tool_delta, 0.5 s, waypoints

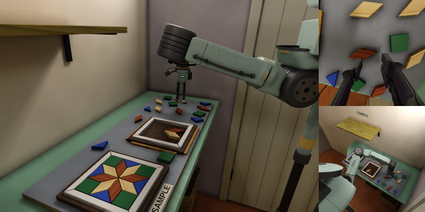R 112 328 944, 0 100 -1, 8 1 100, 40. Base. Camera 1164, 1 37 93, 100 -2 0

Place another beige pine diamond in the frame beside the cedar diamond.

R490618515499500525500
